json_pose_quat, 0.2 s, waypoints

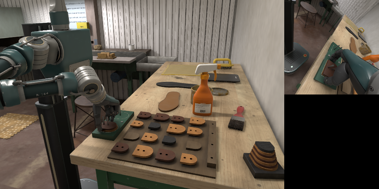R 335 -133 940, 0 -1 -100, -13 99 -1, 64, tips 15 7 125, 24 86 125, 7 86 126, -10 41 59, -22 40 53. Camera 781 -703 1314, -42 84 -35, 90 44 -3
{"arm": {"position": [0.335, -0.133, 0.940], "rotation": [0.001, -0.064, 0.998, -0.003], "gripper": 0.064, "thumb": [0.015, 0.007, 0.125], "index": [0.024, 0.086, 0.125], "middle": [0.007, 0.086, 0.126], "ring": [-0.010, 0.041, 0.059], "little": [-0.022, 0.040, 0.053]}}

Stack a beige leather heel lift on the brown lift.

{"arm": {"gripper": 0.066, "thumb": [0.015, 0.006, 0.125], "index": [0.024, 0.087, 0.125], "middle": [0.007, 0.087, 0.126], "ring": [-0.010, 0.040, 0.064], "little": [-0.021, 0.039, 0.056]}}
